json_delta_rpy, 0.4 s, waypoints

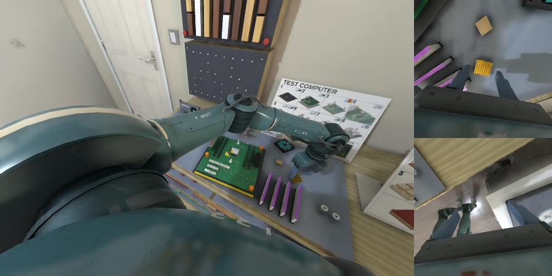R 362 -380 216, 0 0 -100, 0 -100 0, 110. L 558 17 52, 0 0 -100, 87 -50 -1, 58. Base. Head 46 44. Camera 86 59 543, 50 51 -70, 72 -69 0

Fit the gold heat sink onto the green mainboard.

{"right": {"position": {"x": 0.1, "y": 0.0, "z": -0.1}}, "left": {"position": {"x": 0.9, "y": -0.6, "z": -25.7}, "rotation": {"roll": 0.0, "pitch": -0.1, "yaw": 0.0}}, "base": {"forward": 0.1, "left": 0.0, "turn_left": 0.0}, "head": {"pan": -0.1, "tilt": 0.0}}
